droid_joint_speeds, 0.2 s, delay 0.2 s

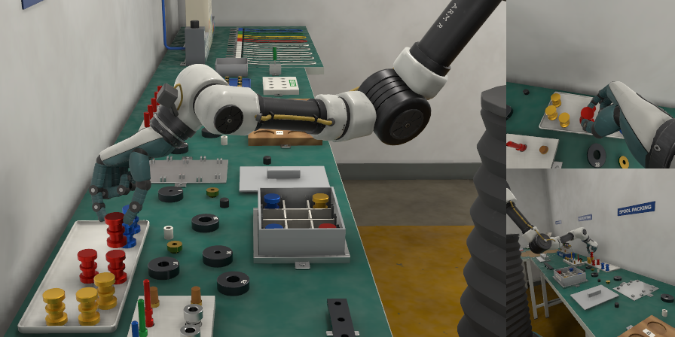R joints 17 24 85 13 -57 52, 569 -407 121, 32 30 -90, 73 -69 3, 13, tips 15 27 124, 15 67 125, 6 44 65, -10 41 57, -22 41 52. Torso joints 434. Base. Camera 877 531 551, -47 -81 -35, -86 50 0

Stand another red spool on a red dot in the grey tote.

[-0.69, 0.07, 0.72, -0.58, -0.39, 1.01, 1.00, 0.000, 0.000, 0.000, 0.000, 0.000, 0.000, 0.000, 0.000, 0.000, 0.000, 0.000, 0.000, 0.000, 0.000, 0.000, 0.000, 0.000, 0.000, 0.00]
